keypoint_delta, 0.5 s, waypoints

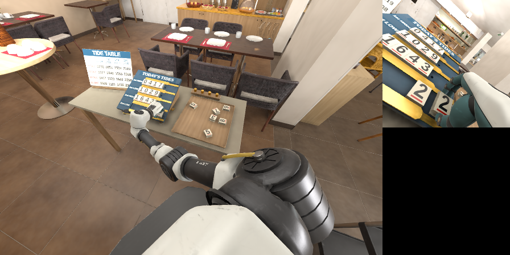R -197 597 598, 15 90 41, 30 -44 85, 40, tips 15 19 124, 24 73 126, 6 73 125, -10 43 56, -22 42 51. Base. Head -40 50. Camera 674, 1 78 62, 100 -2 0

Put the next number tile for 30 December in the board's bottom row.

R500507503501495506492511482t500512498i499493499m501495498r500500500l500500500 B500500500 E501500
